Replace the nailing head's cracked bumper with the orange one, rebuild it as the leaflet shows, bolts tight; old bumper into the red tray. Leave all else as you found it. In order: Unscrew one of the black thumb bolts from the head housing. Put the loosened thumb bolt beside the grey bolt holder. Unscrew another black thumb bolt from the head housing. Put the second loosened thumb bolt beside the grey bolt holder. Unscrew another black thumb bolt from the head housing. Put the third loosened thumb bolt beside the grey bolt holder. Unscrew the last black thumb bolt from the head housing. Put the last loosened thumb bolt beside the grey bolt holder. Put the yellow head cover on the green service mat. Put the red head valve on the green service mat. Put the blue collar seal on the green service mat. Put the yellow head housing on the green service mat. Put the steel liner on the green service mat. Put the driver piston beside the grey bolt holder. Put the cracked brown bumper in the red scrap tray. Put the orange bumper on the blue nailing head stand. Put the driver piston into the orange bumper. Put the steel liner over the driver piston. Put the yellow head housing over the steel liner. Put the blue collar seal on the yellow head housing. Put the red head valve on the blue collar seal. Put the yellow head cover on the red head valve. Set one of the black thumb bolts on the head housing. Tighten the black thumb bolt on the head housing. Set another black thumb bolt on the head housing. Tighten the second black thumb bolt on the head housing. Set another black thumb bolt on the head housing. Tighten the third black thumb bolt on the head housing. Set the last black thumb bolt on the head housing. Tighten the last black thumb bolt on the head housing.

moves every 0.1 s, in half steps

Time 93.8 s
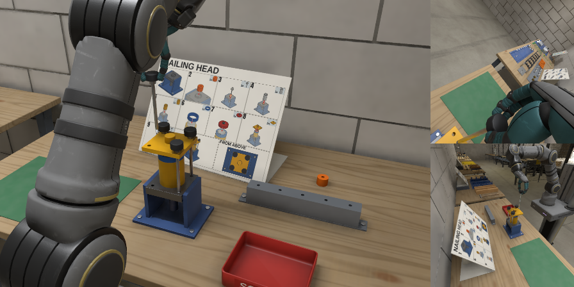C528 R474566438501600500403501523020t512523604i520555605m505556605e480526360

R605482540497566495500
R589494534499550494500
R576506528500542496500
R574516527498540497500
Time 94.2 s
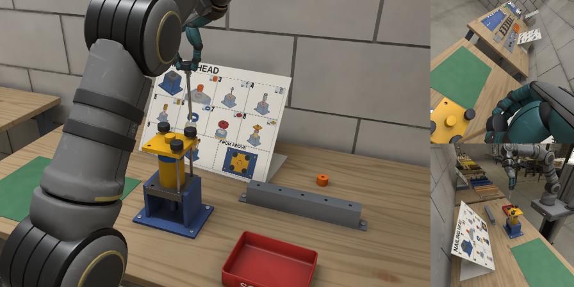C528 R492562445503600497420504560020t512523604i520555605m505556605e484528362

R583548531498546497500
R591578535497548495500
R593606536497552495500
R593616536495552496500
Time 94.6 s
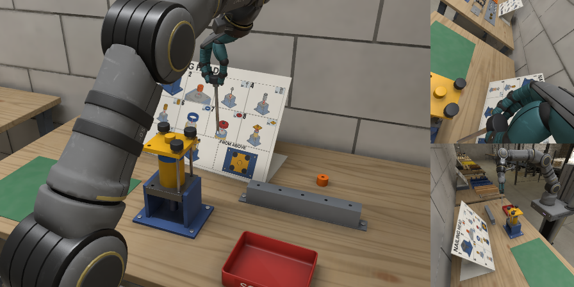C528 R507573451504600494440507580020t512523604i520554605m505556605e487531366

R592622534496550498500
R592622534496550498500t502517495m500492498e522542538
R589622534498548497500e521550541
R581614532498546497500
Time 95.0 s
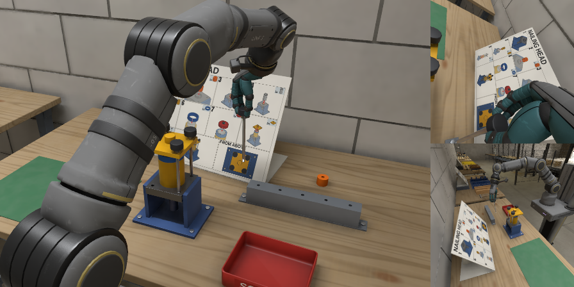C528 R523594457502599490467510594020t512523604i520555605m505556605e492539372

R561596523498534497500
R540572515499522498500
R519542507499510498500
hold
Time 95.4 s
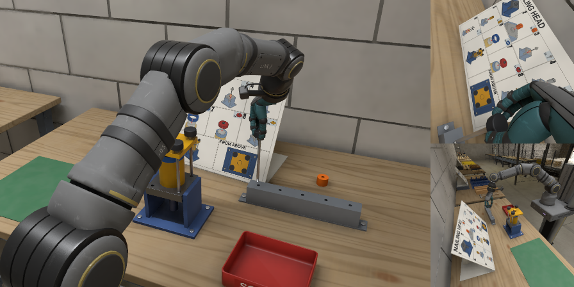C528 R531609460501599488483512598020t512523604i520555605m505556606e495546376

hold
Rt503517495
hold
hold
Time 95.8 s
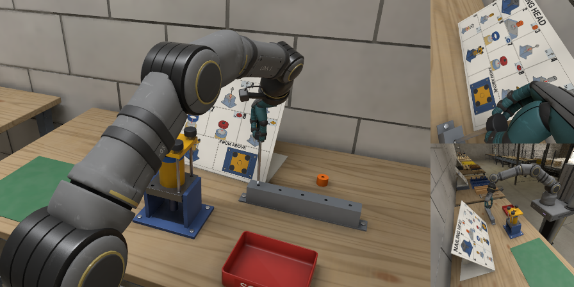C528 R531609460502599488483512598020t512523604i520555605m505556606e494546377

R503502501
R504504502
R504506502
R501506502
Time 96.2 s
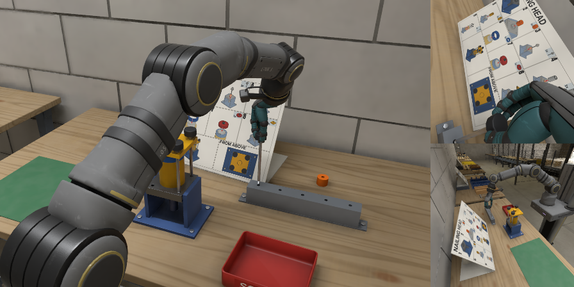C528 R532610460502599488483512598020t513523604i520555605m505556606e495547377

R500508500
R499510498
R500510496
R500508493
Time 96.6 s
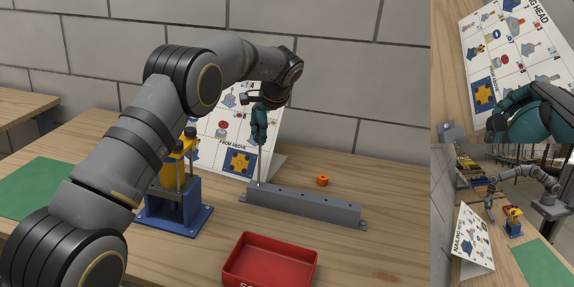C528 R532611460502599488483512598020t513523604i520555605m505556606e495547377

R500508493
R501510494
R501510494503500501500
R502506492510500501500t503517495i498490497m500492497
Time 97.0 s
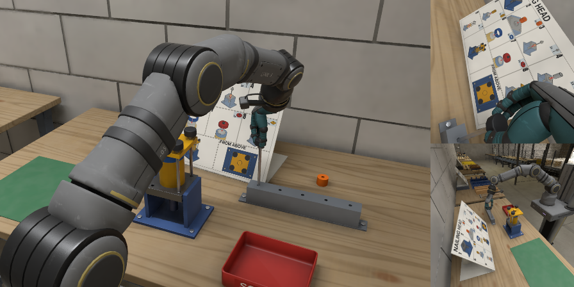C528 R532613460502599489483511598020t513523604i520555605m505556606e495546377

R500504486514500500500
R501500483517500501500
R501502483516500499500
R502502485514500500500t501512497i498492498m500494498
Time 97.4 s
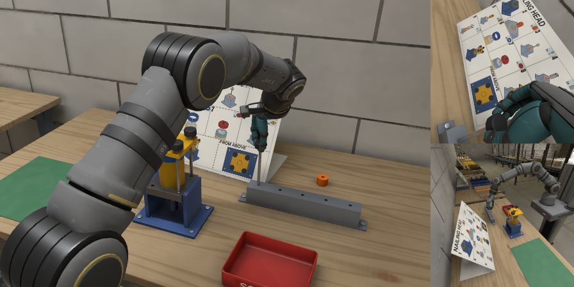C528 R532614457502600498483502599020t513523604i520555605m505556605e496542372

R501500490t501511497i498493498m500495498
hold
hold
hold
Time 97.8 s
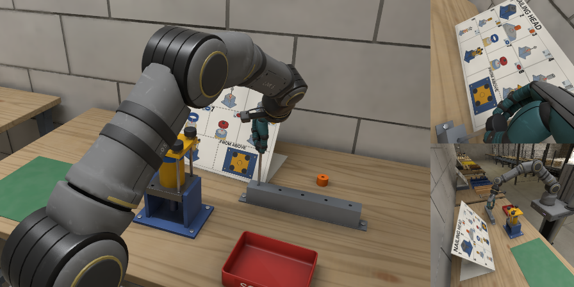C528 R532614456502600502483499599021t513522604i519555605m505556605e496540370

R500514500
R500530500
R500540500
R502538499
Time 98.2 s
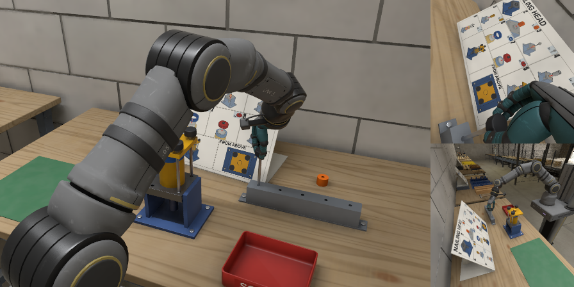C528 R532619456501600502483499599021t513522604i519555605m505556605e497542371

R502526499
hold
hold
hold
Rt500509498i500495499m500496499
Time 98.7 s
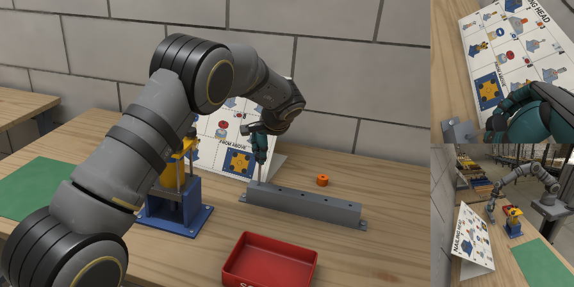C528 R532621456501600502483499599021t513522604i519555605m505556605e498543371

R500500500500498500500t500503500i500498500m500499500
R500498500t500499500i500501500m500501500
Rt500499500i499501500m500501500
R500488500t500498500i499502500m500502500
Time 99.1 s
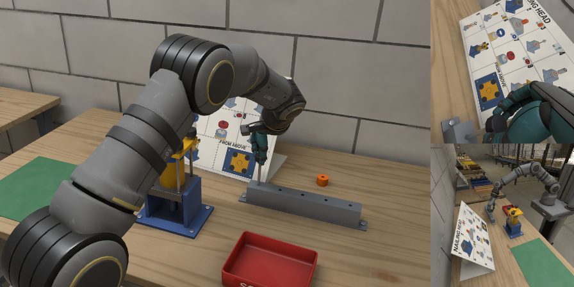C528 R532621456501600502482499598024t513520605i519556606m505557606e498543371

R500480500t500498500i500503500m500503500
R500468500t500495500i500507500m500506500
R500464500t500496500
R500472500i501504500
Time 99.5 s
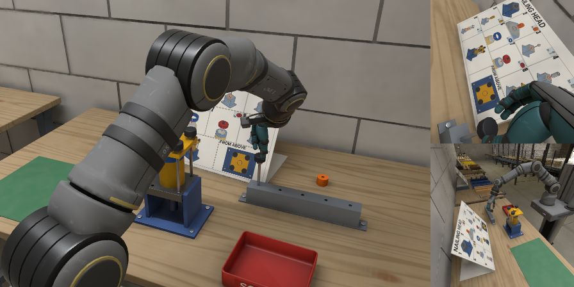C528 R532616456502600502482499598034t513516605i519563606m505563606e497541370

hold
hold
hold
hold
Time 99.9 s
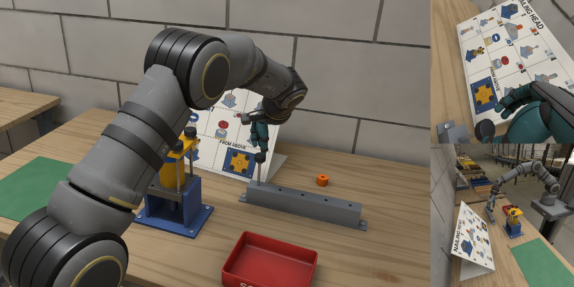C528 R532615456502600502482499598035t513515605i520563606m505564606e497541370

R493490497498514501500t500498500i500502500m500501500
R483482496498532504500
R467466492497562502500
R455456488497586502500
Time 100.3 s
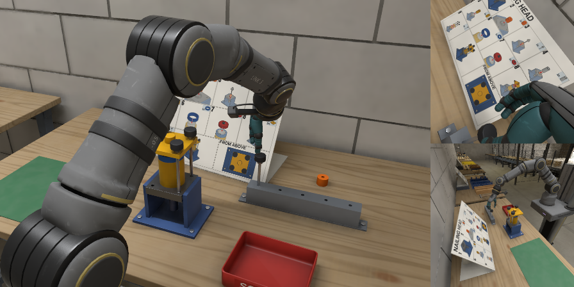C528 R528612455500600500505500600038t513514605i520565606m505565606e492537369

R446446485498602501500
R444442486500606500500
R444440486502606499500
R445438487501610497500e349510515
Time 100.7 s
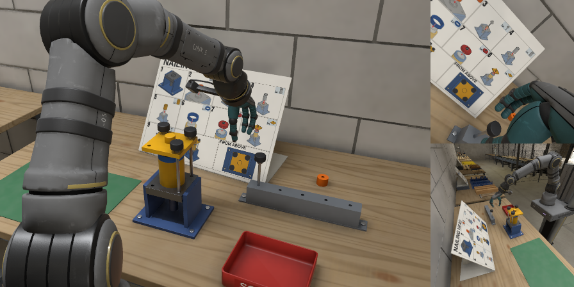C528 R518603453498600499562501578039t513514605i520565606m505565606e469529368

R442438487501614497500e357532524
R440440488500618496500
R438448487498620497500
R437460485498620497500
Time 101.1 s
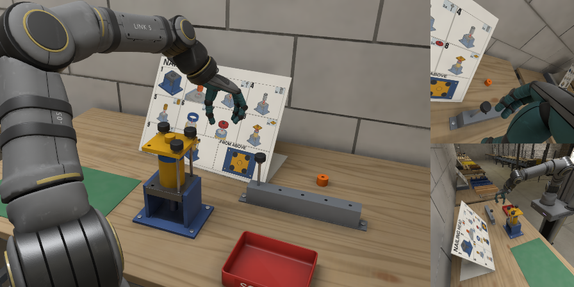C528 R508593450499600501598501520039t513514605i520565606m505565606e448535372

R437476485499620498500
R436488484497620499500
R438498484497616499500
R443500484496610500500
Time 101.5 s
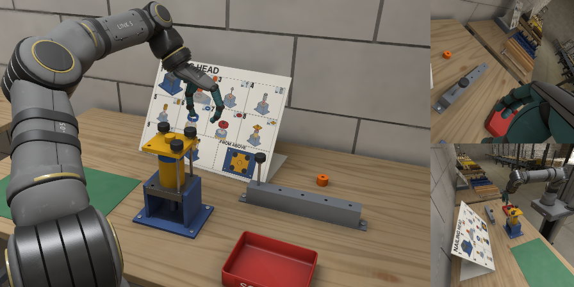C528 R497591448500600502588500452039t513514605i520565606m505565606e446548382

R453508485496590500500
R466514488497566502500
R480516491497540502500
hold
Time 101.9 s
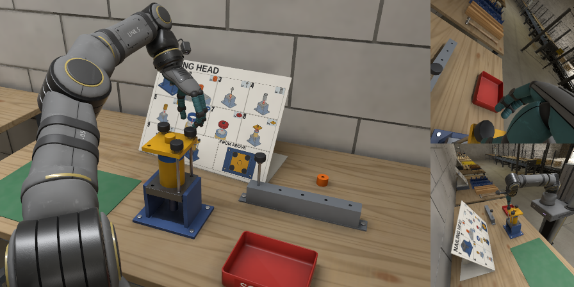C528 R491593446501600500563500423039t513514605i520565606m505565606e453556389

hold
R502502499
hold
hold
hold
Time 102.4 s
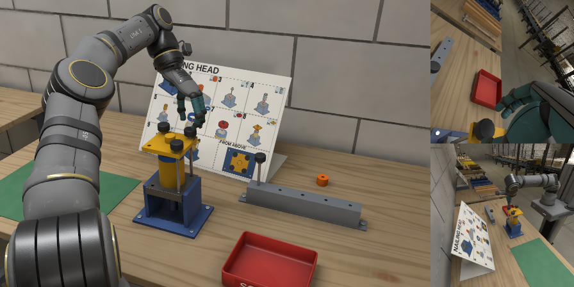C528 R491593446500600500562500422039t513514605i520565606m505565606e454557390

R502512499500506500500t500504500i500495499m500496499
R502526499500512500500t500506500i500493500m500494500
R500536500500516500500i500494500m500494500
R499536498501516502500t500505500i500495500m500495500
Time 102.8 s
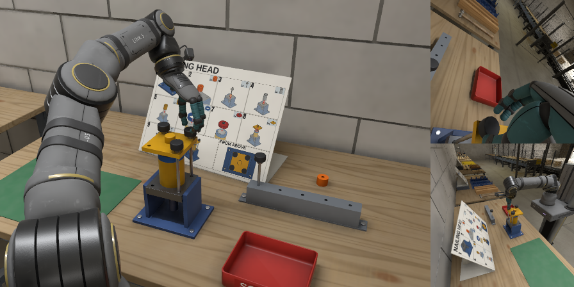C528 R491597446500600499558499419029t513518605i520559606m505560606e455559391

R499524498t500504500i500494500m500494500
R502512499t500504500i500494500m500494500
Rt500499500i500499500m500494500
R500502500500500500500t501512497i499493498m500495498
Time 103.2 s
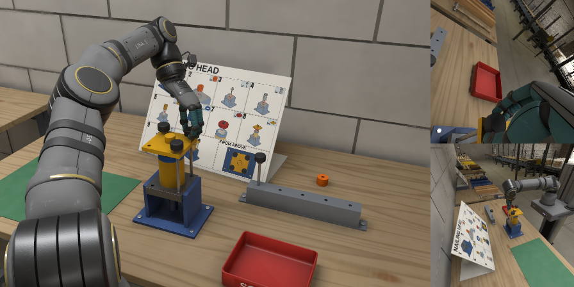C528 R491600446500600500554500416023t513520605i520556606m505555606e456560391

Rt502525491i498487495m499490494
Rt504535485i497482493m499485492
Rt504533485
Ri497482493m500485493
R502500499500496500500
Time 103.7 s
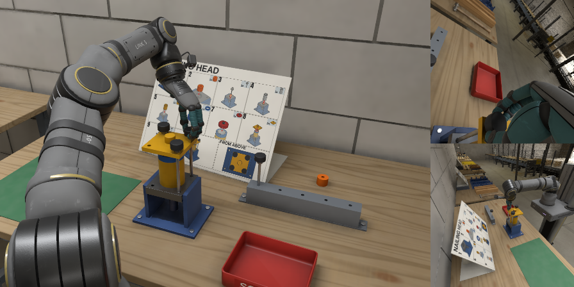C528 R491600446500600500554500416019t512523604i520555605m506554605e455560391

R502500499500490500500
R503500501500484500500
R503500501500478500500t503526490i497485495m499488495
R503500501500472500500
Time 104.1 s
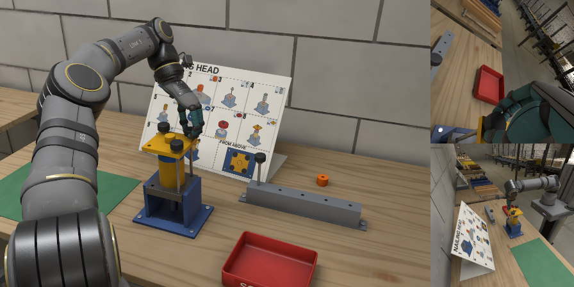C528 R491600446500600500562500422019t514523604i520556605m506554605e453558390

R503500501500468500500t502529488i497483494m499486494
R503500501500464500500t502532485i498480493m499485493
R503500501500462500500
R504500502500460500500e460480473
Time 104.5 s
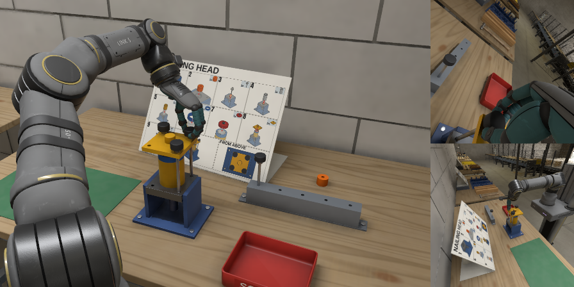C528 R491600445500600500577500436018t519523604i521556606m505552604e446554386

R504500502500458500500t497532485m499487494
R505500504500458500500
R504500502500458500500
R504500502502458499500
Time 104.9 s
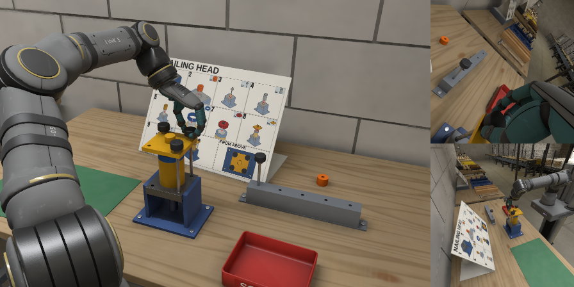C528 R491600445500600499590500456017t520524604i522556606m503551604e441551382

R504500502502456499500t493531486m501489495
R504500502500454500500
R504500502500454500500
R504500502500466500500t492531485
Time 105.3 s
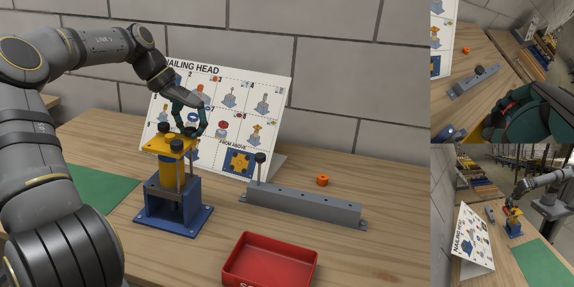C528 R491600446500600500598500481018t515524604i523555606m504553605e437545376

hold
Rt498531486i495482493m501485493
hold
Rt504530487m500483492
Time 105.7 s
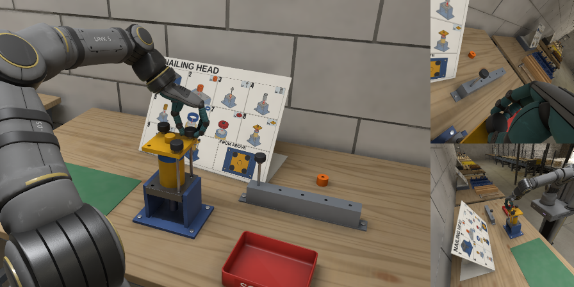C528 R491600446501600500599499486018t508524603i523553605m505555605e436544374

R502500496501496502500t504528488i495485494m500485493
R502500496501474502500t504525491i495487495m500487495
R502500496501444502500t504522493i496488496m500489496
R503500498498410501500t504520493i497489496m500490496
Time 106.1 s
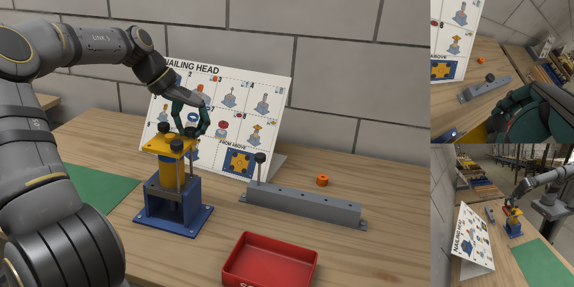C528 R491600446500600500600500505019t509523604i521554605m505555605e436541371

R502500499498386501500t504519494i497490496
R502502499500372500500t504518495i497490497
R501502497501368502500m500491497
R501502497501376502500t504517495i497491497m500492497
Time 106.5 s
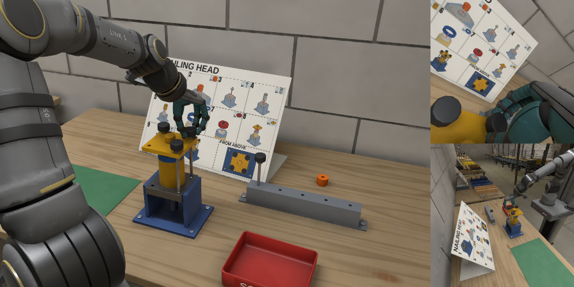C528 R491600446500600499570501571020t511522604i521555605m506555605e447526359

R499502498500388500500t503517495
R499502498500396500500m500493498
R500500500500400500500
R502500499501400502500t502515496i498489497
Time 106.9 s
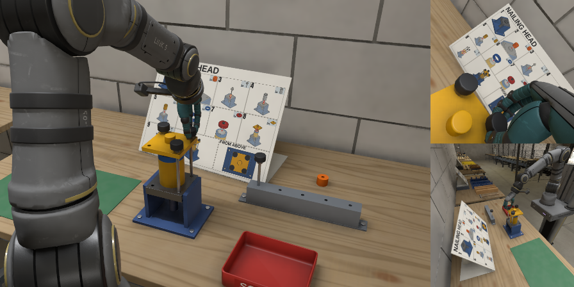C528 R491600446501600499515501599020t512523604i520555605m505555605e465521353

R500500500501392502500
R500500500502382503500
R500500500502370503500
R500500500502366503500e552550579
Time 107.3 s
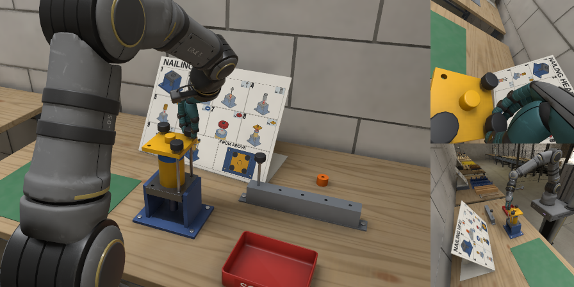C528 R491600446501600500448501585020t512522604i520555606m505555605e474524358

R500500500499364503500
R500500500499364503500
R502500499499364503500
R502500499499366503500
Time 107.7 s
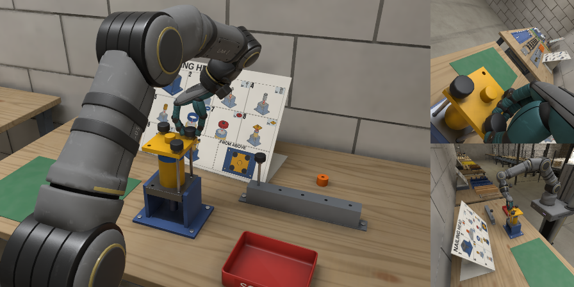C528 R491600446501600500405501531020t512522604i520555605m505554605e482536373

R502500499499378503500
R501500497498394501500
R502500496498426501500
hold
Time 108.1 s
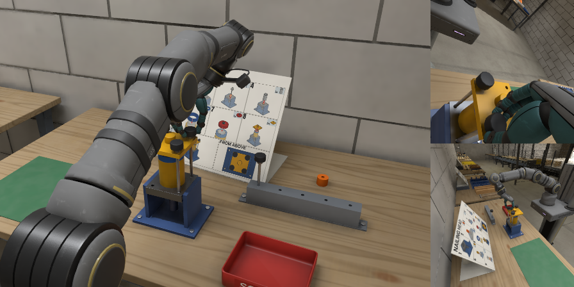C528 R491600446500600500407500464020t513522604i520555606m505554605e486553385

hold
R503500498500496500500
hold
hold
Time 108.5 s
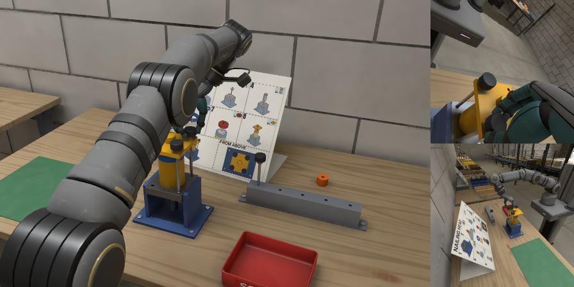C528 R491600446500600500408500461020t512522604i520555606m505554605e486556386

R502500499500502500500i498490497m500494498
R502500499500514500500t501508498i499495499m500497499
R502500499500532500500t500499500i500501500m501500500
R502500499500568500500m500501500
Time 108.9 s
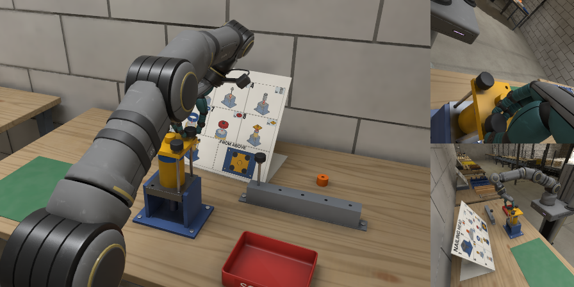C528 R491600446500600500404500471022t512520604i521556606m506555605e486553385

R502500499500602500500t501498500i500502500m500502500e483398435
R502498499500628500500t501498500i500502500m500502500
R502498499500638500500t501497500i500503500m500503500
R502496499501640502500t500497500i499504500m500504500
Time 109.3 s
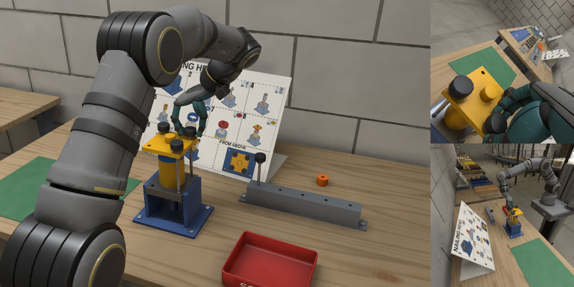C528 R491600446500600499410501543028t513518605i521559606m506558605e483536373

R501498497501640502500t500499500
R501496497502640499500
R501498497500636500500
R502498499502624499500
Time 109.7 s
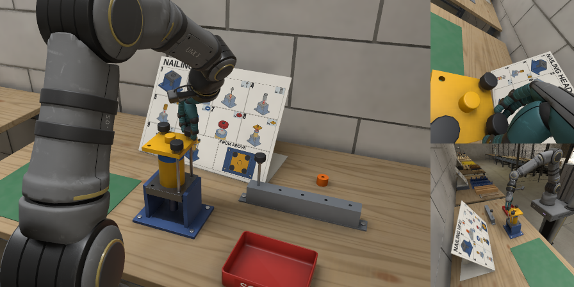C528 R491600446500600499470501595031t512517604i520561606m506561605e473524358

R502498499502610499500
R501498502502600499500
R499498503502596499500
R499498503500596500500e425506509
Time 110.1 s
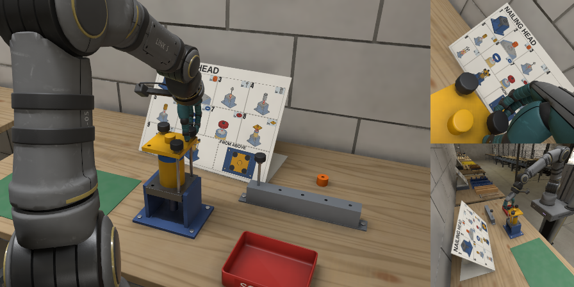C528 R491600446499600499530501595031t512517604i520561606m506561605e466521352

R500498504499600498500
R502496503500612496500
R502492503500626496500
R502490503501636494500
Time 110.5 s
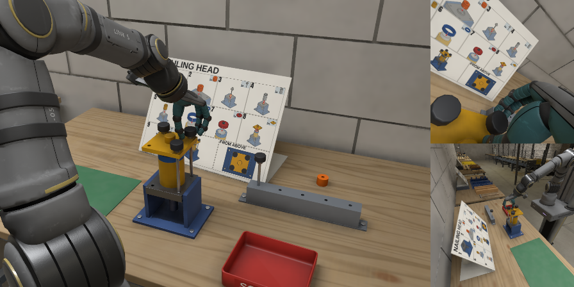C528 R491600446498600500583502555031t512517604i520561606m506561605e449526358

R499492503500640496500
R499496503498640497500
R498500501498640497500
R500502500497638499500
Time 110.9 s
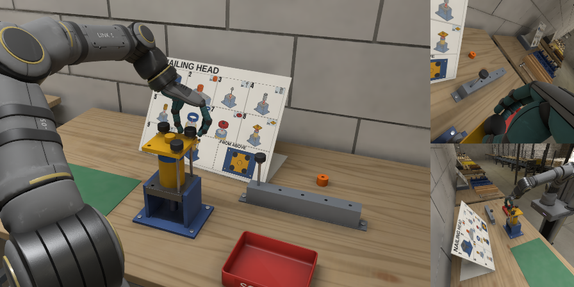C528 R491599446500600501597501475031t512517604i520561606m506561605e439541374

R500502500497632499500
R500502500497616499500
R501502497496592500500
R500502496497556502500
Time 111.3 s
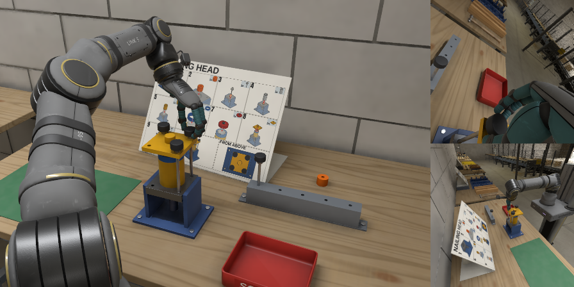C528 R491599447501600501561500421031t512517604i520561606m506561605e451556389

hold
hold
hold
hold
R502500499500498500500t500505500i500494500m500496500
